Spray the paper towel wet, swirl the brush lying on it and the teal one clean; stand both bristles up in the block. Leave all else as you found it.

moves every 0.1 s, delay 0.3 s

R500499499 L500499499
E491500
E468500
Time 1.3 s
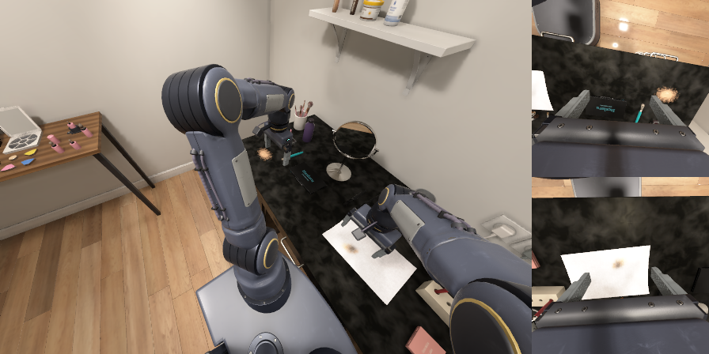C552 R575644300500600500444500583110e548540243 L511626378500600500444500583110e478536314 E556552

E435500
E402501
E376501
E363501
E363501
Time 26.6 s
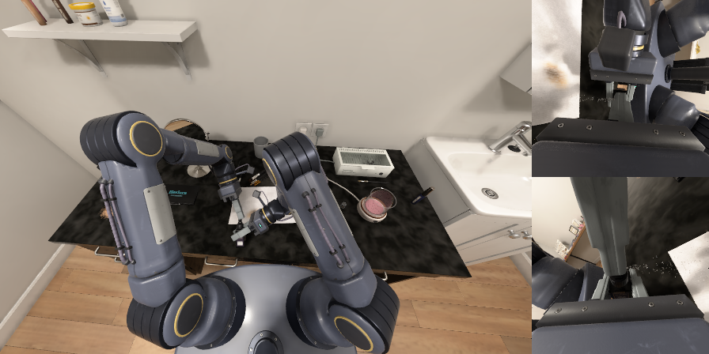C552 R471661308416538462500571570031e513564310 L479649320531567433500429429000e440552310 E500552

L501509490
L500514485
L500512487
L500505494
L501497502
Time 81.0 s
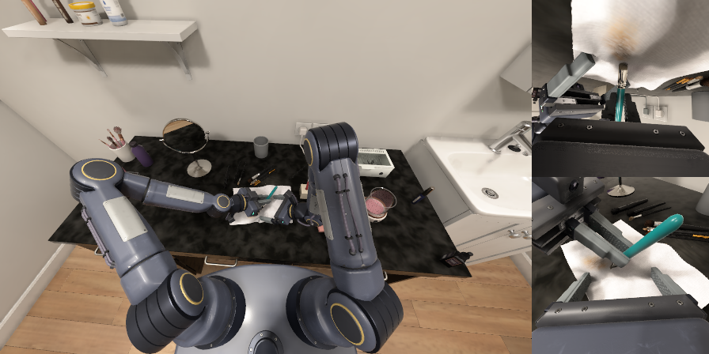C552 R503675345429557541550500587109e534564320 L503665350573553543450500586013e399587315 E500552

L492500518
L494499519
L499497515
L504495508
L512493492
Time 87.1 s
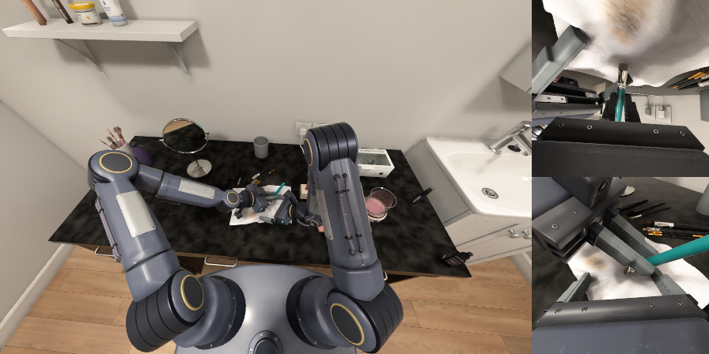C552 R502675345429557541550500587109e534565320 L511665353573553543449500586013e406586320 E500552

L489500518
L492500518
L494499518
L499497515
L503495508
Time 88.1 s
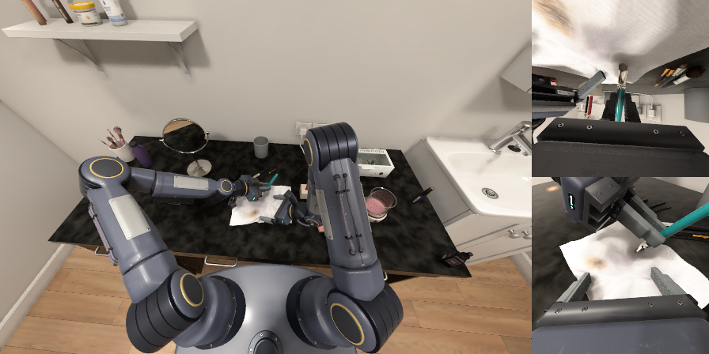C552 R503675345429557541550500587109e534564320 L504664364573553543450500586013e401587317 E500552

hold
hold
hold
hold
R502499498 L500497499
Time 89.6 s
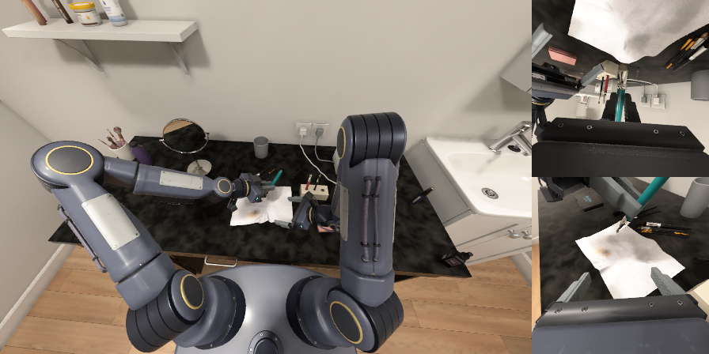C552 R520663334429557541550500587109e549552311 L508643353573552544445506583013e405566306 E500552

R557490473e534498487 L518463500483480483500
R558491474e532501490 L520465500481477479500
R560492475e531506494 L522467501479474476500
R560494477e530510498 L525471500477473473500
R558496480e529514500 L527475500477472469500
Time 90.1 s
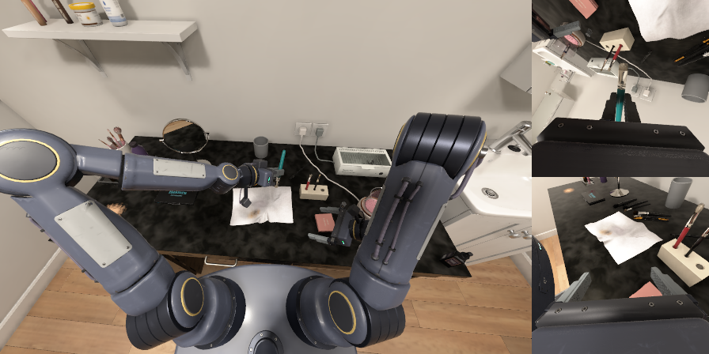C552 R550656319429557541550500586109e569548304 L515621353570548553429538559013e414550295 E500552

R555497483e528516501 L529478500475471464500
R547498486e524516502 L530482500475471462500
R534499490 L531487500475471458500
R519500494 L531492500477471456500
R507499497 L530496500478472454500
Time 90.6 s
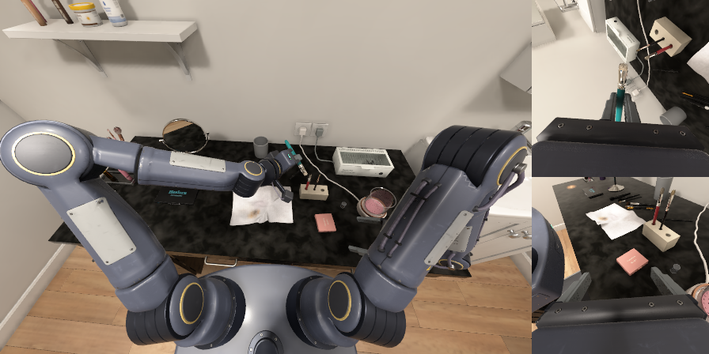C552 R580653308429557541550500587109e585553302 L529606354563539568449586499013e422551302 E500552

L529502499480475454500
L527509499483477455500
L526515499484479456500e552550527
L522520499487483460500
L519525499490486464500
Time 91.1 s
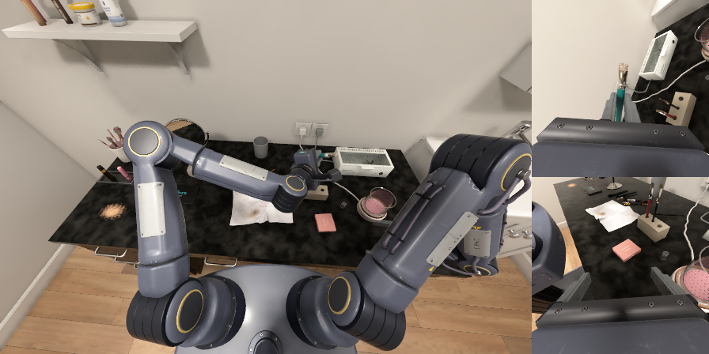C552 R590653305429557541550500587109e590557302 L545603354550526583535581454013e443569325 E500552

L516530499493489470500
L514534498494491475500
L509537499496493481500
L507538500497495486500
L505539502498497490500
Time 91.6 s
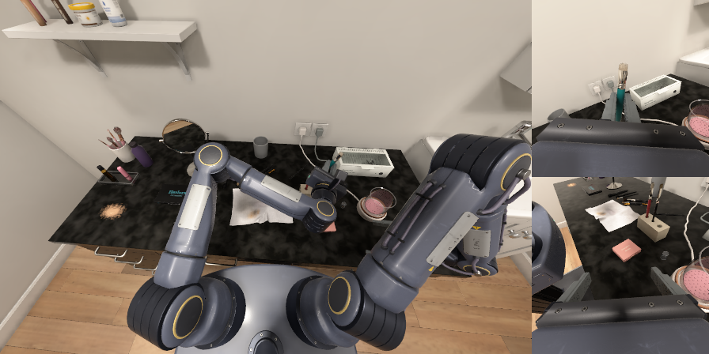C552 R590653305429557541550500587109e590557302 L557613354538516591586530459013e466594334 E500552

L504535505499499494500
L504530510
L505523514500500499500
L505516516
L505510515
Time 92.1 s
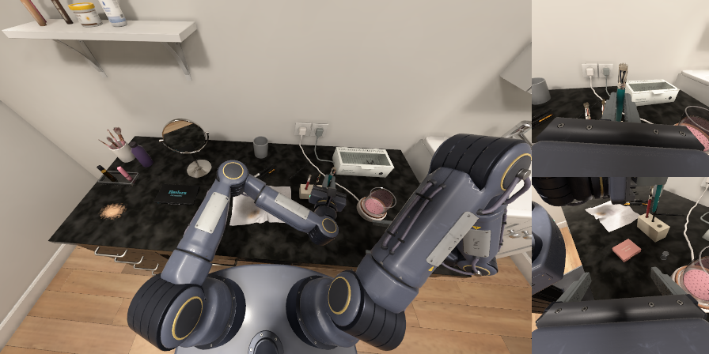C552 R590653305429557541550500587109e590557302 L562635355533511594594501467013e474611335 E500552

L503505510
L501502505
hold
hold
L499499499
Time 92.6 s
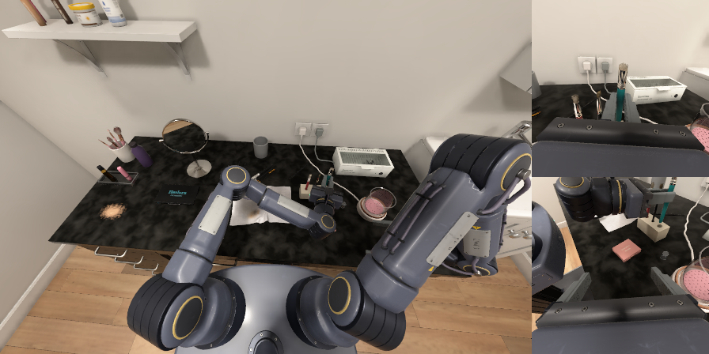C552 R590653305429557541550500587109e590557302 L565644363533511594594500467013e475616335 E500552

hold
hold
hold
hold
R498499500 L498499499
hold
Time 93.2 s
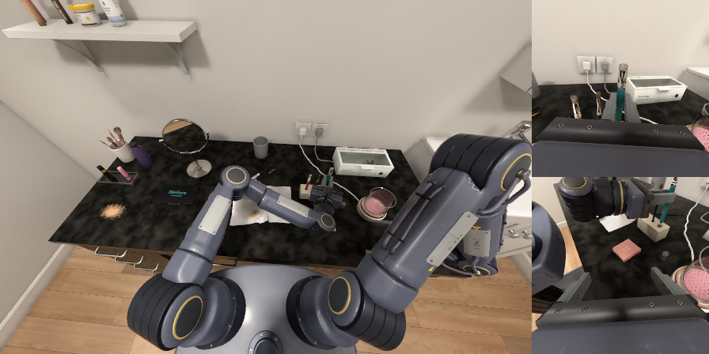C552 R590653305429557541550500587109e590557302 L565644363533511594594500467013e475616335 E500552

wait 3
L499501499
L499503498
L499505498
L499508499
L499511499
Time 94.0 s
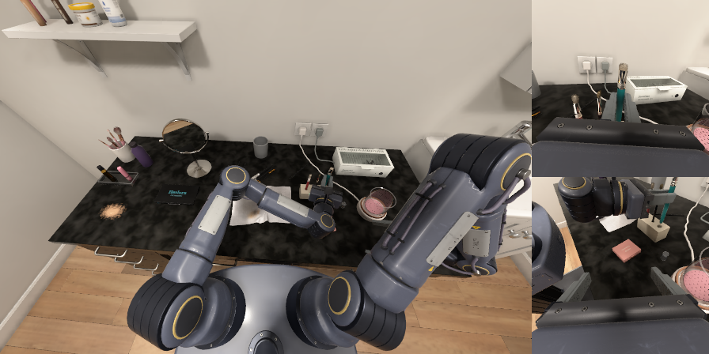C552 R590653305429557541550500587109e590557302 L564644363533511594594500467013e475616335 E500552

L499514499
L499516499
L499516499
L499516499
L499511499
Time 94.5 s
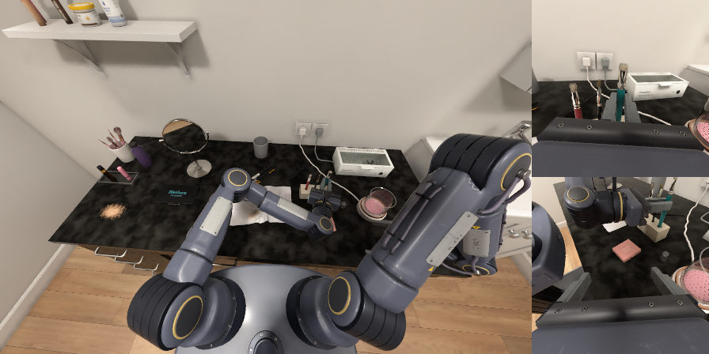C552 R590653305429557541550500587109e590556302 L564650363533511594594500467013e475619334 E500552

L499506499
hold
hold
hold
hold
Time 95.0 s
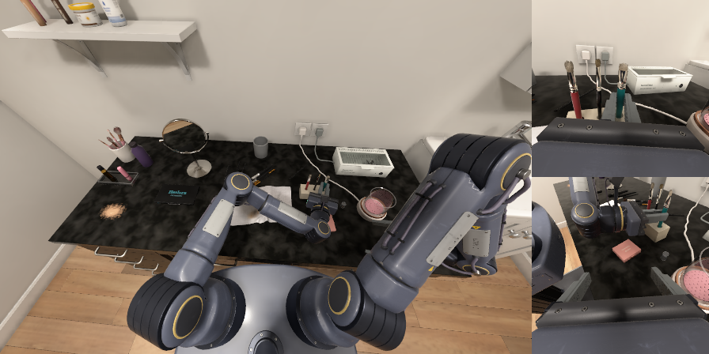C552 R590653305429557541550500587109e590556302 L564656363533511594594500467013e476623334 E500552

L499500499500499500510
hold
hold
hold
hold
hold
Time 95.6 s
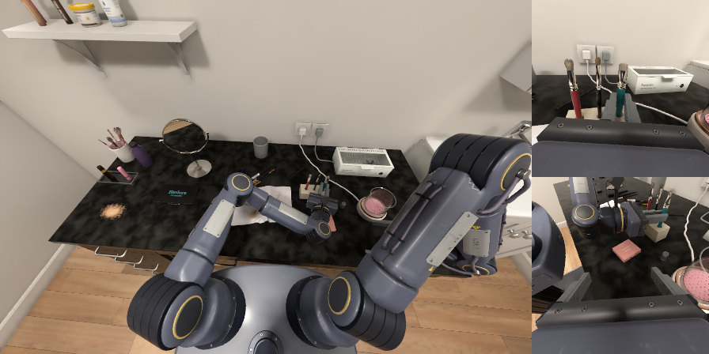C552 R590653305429557541550500587109e590557302 L564657363532511594595500468013e477624334 E500552

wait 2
L499498498
L498498495
L495497488
L492495479
L489488471500500500514
L487479465
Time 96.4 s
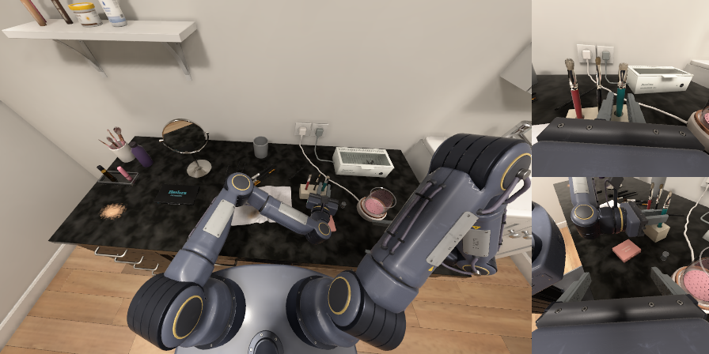C552 R590653305429557541550500587109e590556302 L564657362532511594595500468023e477624333 E500552

L487472464500500499530
L487468464
L490472471500500500527
L493481480
L496490489
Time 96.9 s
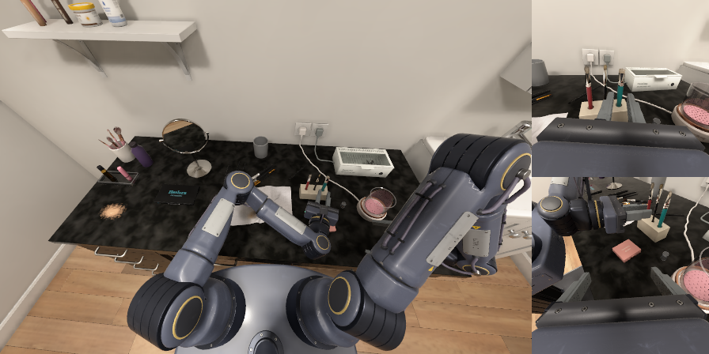C552 R590653305429557541550500587109e590557302 L559651349533511594594500467023e477621334 E500552

hold
hold
L499499499
hold
L499499499
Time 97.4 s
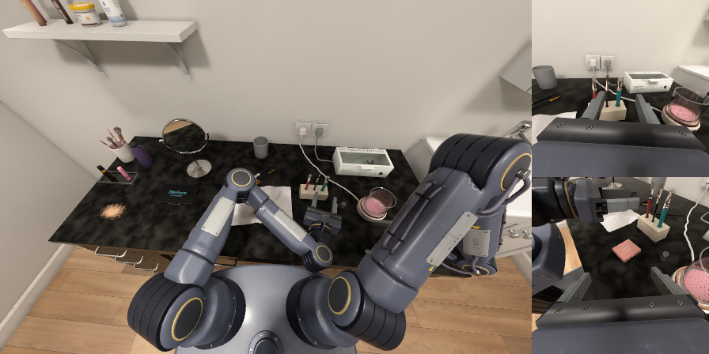C552 R590653305429557541550500587109e590557302 L556641338533512594594500467055e479618333 E500552

hold
hold
hold
hold
hold
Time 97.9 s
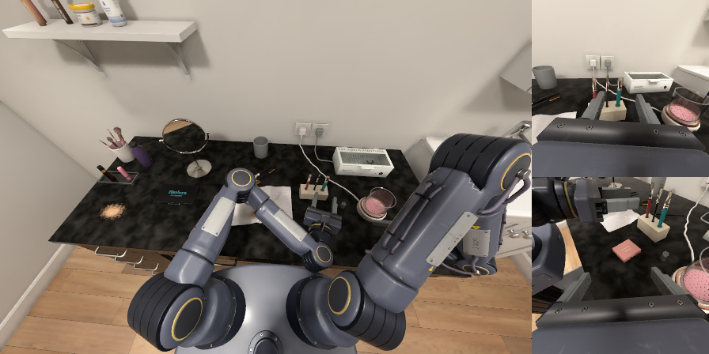C552 R590653305429557541550500587109e590557302 L556641338533511594594500467055e479618333 E500552

hold
hold
hold
hold
hold
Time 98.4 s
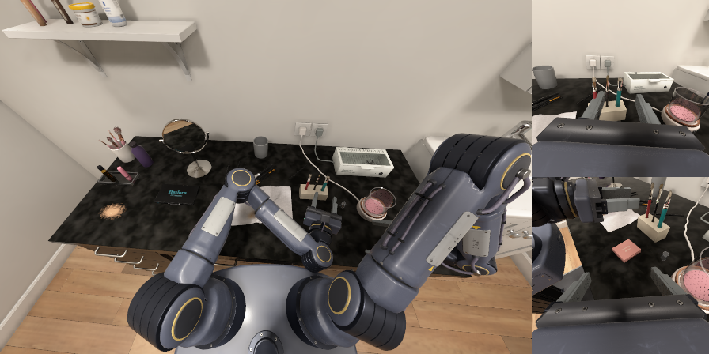C552 R590653305429557541550500587109e590557302 L556641338533511594594500467055e479618333 E500552

done
